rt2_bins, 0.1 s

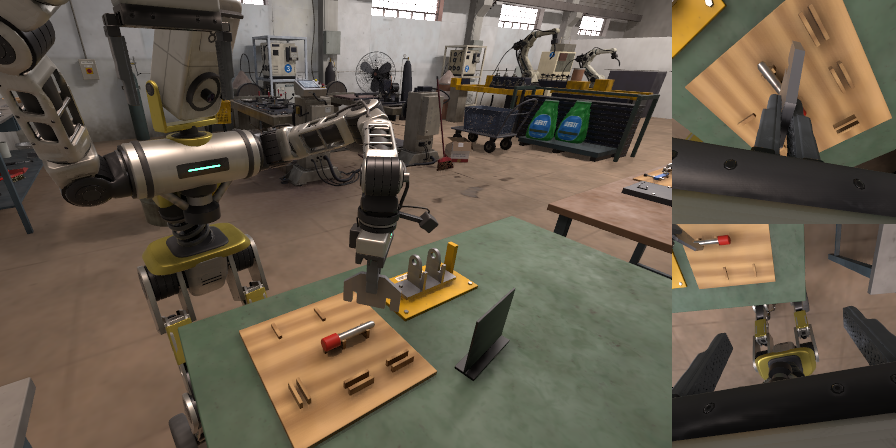R 392 -98 490, 0 0 -100, 0 -100 0, 110. L 537 139 159, 0 -1 -100, 56 -83 1, 8. Base. Camera 891 -241 534, -70 57 -44, 63 78 2

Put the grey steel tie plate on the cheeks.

0 128 128 128 128 128 128 0 127 141 130 129 128 141 255 128 128 128
